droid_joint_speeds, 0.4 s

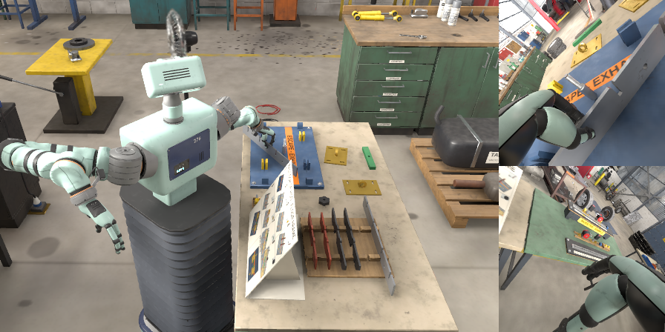R joints 93 147 -72 135 134 -75 33, 256 -429 354, 0 0 -100, 100 0 0, 81, tips 13 -10 103, 18 89 104, 3 90 105. L joints -49 0 67 127 70 -79 27, -42 574 47, 0 0 -100, -43 -90 0, 0, tips 14 -34 104, 15 -47 106, 4 -46 107. Torso joints 317. Base. Camera 1072 -806 1151, -55 61 -57, 74 67 0

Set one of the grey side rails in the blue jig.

[0.00, 0.00, 0.00, 0.00, 0.00, 0.00, 0.00, 0.00, 0.000, 0.000, 0.000, 0.000, 0.000, 0.000, 0.000, 0.000, 0.000, -0.01, -0.02, 0.00, 0.01, 0.00, 0.01, -0.02, 1.00, 0.000, 0.000, 0.000, 0.000, 0.000, 0.000, 0.000, 0.000, 0.000, 0.000, 0.000, 0.000, 0.000]
